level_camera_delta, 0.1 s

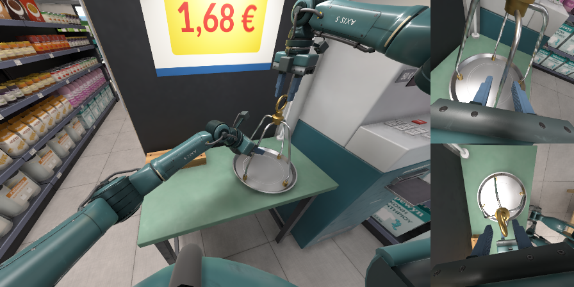R 233 167 482, 1 100 0, 49 -1 -87, 40. L 163 359 433, 75 58 31, 42 -7 -90, 40. Base. Camera 527, 0 61 79, 100 0 0

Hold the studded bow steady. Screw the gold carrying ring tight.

R500477492506500500500 L481486492500500500500 B500500500
